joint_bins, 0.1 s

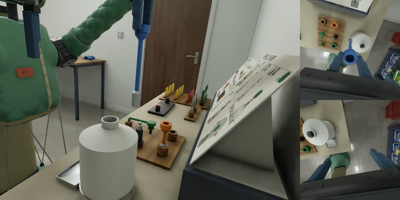R joints 136 67 -111 113 -66 103 -135, 622 -412 357, 0 0 -100, 0 -100 0, 110. L joints 131 10 -107 81 131 -89 63, 732 -145 428, 0 0 -100, -4 -100 0, 40. Torso joints 487. Camera 929 -582 394, -32 90 -31, 93 36 10

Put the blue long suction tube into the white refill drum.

128 128 128 128 128 128 128 255 128 121 129 124 130 128 131 70 128
